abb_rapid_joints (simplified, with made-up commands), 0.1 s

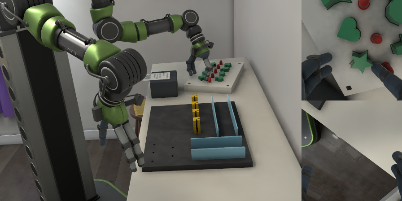R joints -8 58 17 6 -115 9, 665 -124 175, 0 0 -100, 100 0 0, 126, tips 0 -75 146, 12 74 147, -12 74 147. L joints 70 -3 94 33 -80 108, 257 562 52, -10 0 -100, 100 0 -10, 64, tips 0 41 145, 12 -40 147, -12 -40 147. Torso joints 744. Base. Camera 1334 -500 656, -73 53 -42, 63 77 -11
T_ROB_R: MoveAbsJ [-8.4,58.3,17.1,5.9,-115.1,9.0], v10, fine, tool0;
T_ROB_R: g_MoveTo 126.1;
T_ROB_R: Set_thumb [0.0,-74.8,145.6];
T_ROB_R: Set_index [11.5,73.6,146.7];
T_ROB_R: Set_middle [-11.5,73.6,146.7];
T_ROB_L: MoveAbsJ [69.7,-2.8,94.3,32.7,-79.8,107.8], v10, fine, tool0;
T_ROB_L: g_MoveTo 64.2;
T_ROB_L: Set_thumb [0.0,41.3,145.3];
T_ROB_L: Set_index [11.5,-39.9,146.6];
T_ROB_L: Set_middle [-11.5,-40.0,146.9];
Set_torso [744.3];
Set_base [0.0,0.0,0.0];

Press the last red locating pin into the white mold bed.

T_ROB_R: MoveAbsJ [-8.4,58.2,17.3,5.9,-115.2,9.0], v10, fine, tool0;
T_ROB_L: MoveAbsJ [69.5,-2.9,99.7,32.3,-84.0,110.9], v300, fine, tool0;
T_ROB_L: g_MoveTo 68.1;
T_ROB_L: Set_thumb [0.0,45.3,145.3];
T_ROB_L: Set_index [11.5,-40.2,146.7];
T_ROB_L: Set_middle [-11.5,-40.3,146.9];
Set_base [0.1,0.0,0.0];
